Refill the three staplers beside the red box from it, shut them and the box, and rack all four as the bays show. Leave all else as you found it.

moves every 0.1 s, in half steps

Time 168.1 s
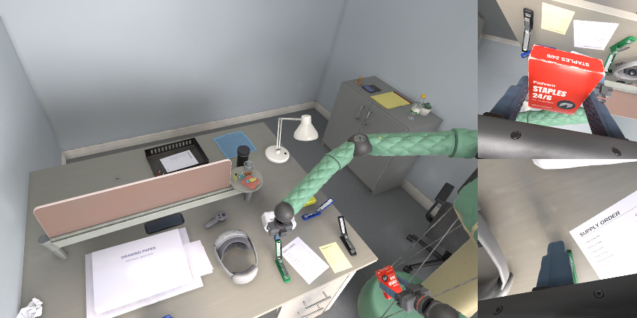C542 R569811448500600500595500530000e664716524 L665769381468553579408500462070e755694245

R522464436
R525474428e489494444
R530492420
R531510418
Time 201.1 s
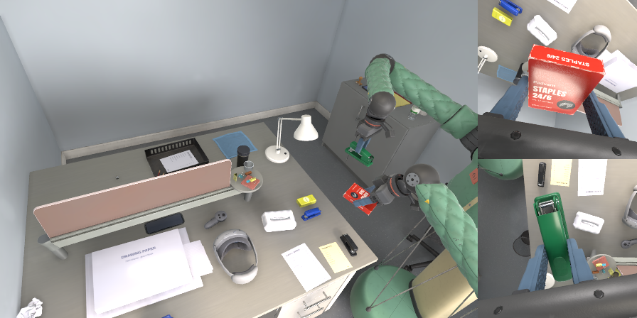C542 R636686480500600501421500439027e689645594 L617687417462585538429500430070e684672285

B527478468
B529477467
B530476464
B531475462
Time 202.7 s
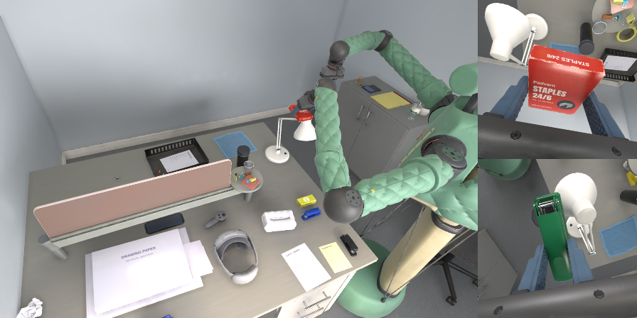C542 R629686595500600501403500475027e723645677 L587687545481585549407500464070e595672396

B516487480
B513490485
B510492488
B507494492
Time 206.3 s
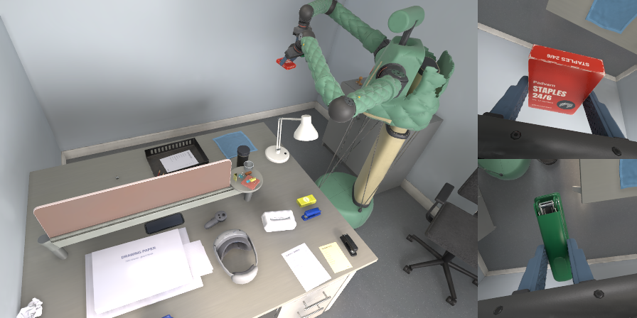C542 R614686733500600500413500451027e682645837 L585687674468585543419500441070e633672532

B512474507
B509480506
B506486505
B504492502
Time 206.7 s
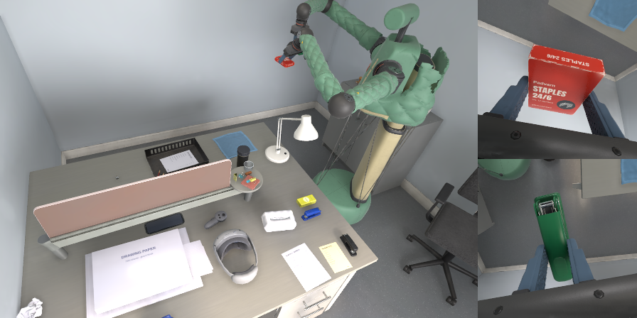C542 R611686740500600500414500449027e678645845 L584687681468585542421500439070e634672539

hold
hold
hold
hold
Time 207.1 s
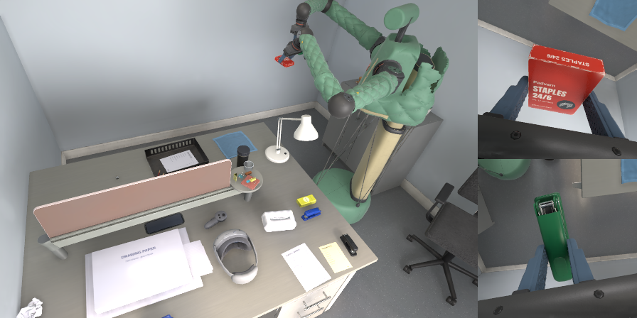C542 R611685740500600501414500449027e678645846 L584687681468585542420500439070e634672540

hold
hold
hold
B501498502
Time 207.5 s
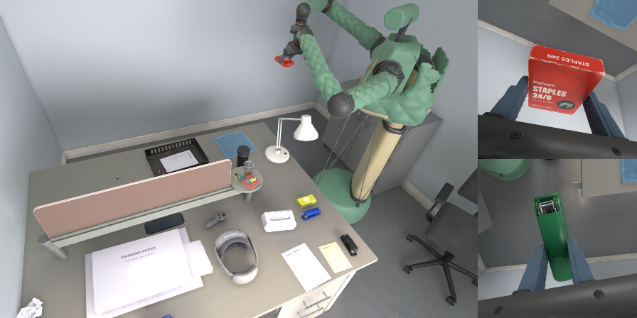C542 R611686740500600501414500449027e678645847 L584687681468585542420500439070e633672541

B503496504
B505493507
B506491509
R502498504 L502498504 B508488511
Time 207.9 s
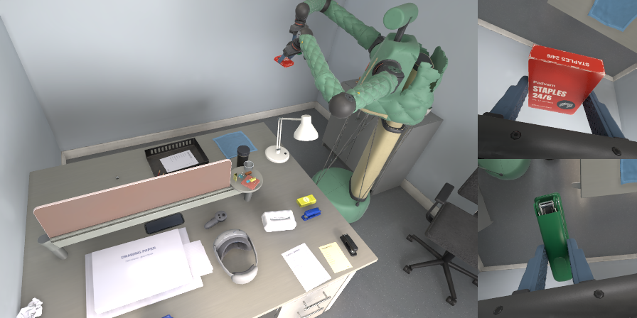C542 R609685740500600501415500448027e674645848 L583687680467585542421500438070e635672541

B509486513
B511484516
B513481518
B515479520
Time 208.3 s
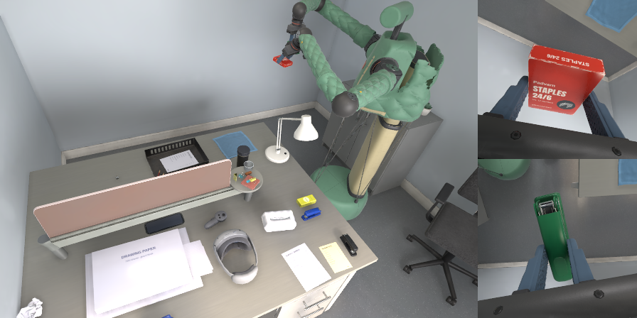C542 R604685741500600501417500444027e664645852 L581687680465585540425500434070e640672543

B516477523
B518475525
B519472526
B521470529
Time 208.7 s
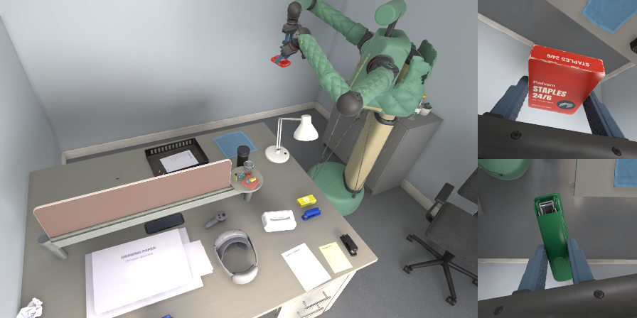C542 R596686741500600501422500438027e647645856 L577687679462585537430500429070e646672547

B522469530
B523467532
B524465534
B526463536
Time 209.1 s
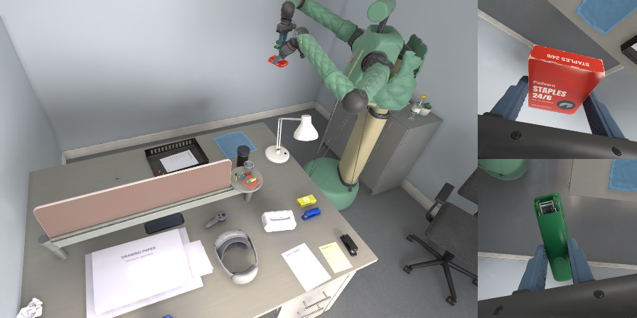C542 R586686741500600501428500430027e626645860 L573687677459585533437500422070e655672552

B528461538
B529460539
B530458541
B530457542
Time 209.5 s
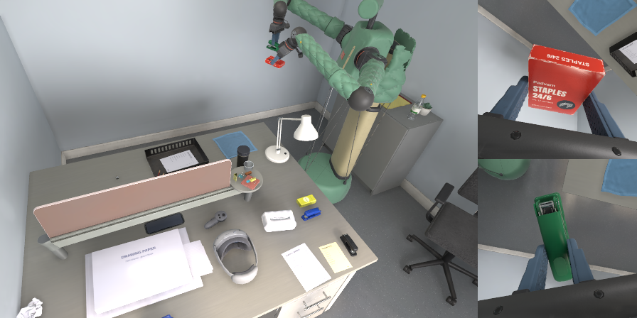C542 R573686740500600500437500422027e599645863 L568687675455585528447500416070e664672560

B531456543
B533455545
B534454546
B535452547
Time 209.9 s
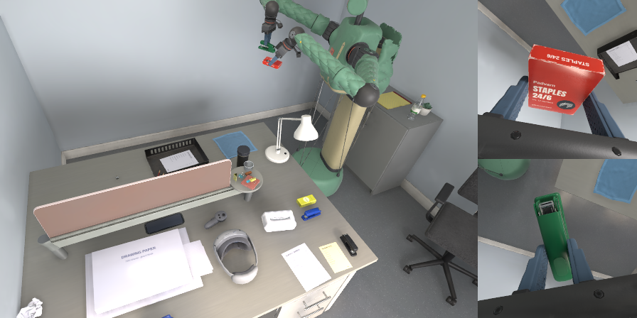C542 R560685736499600500448500415027e568645861 L564687671451585522458500409070e673672570

B535452547
B535451548
B536450549
B536450549
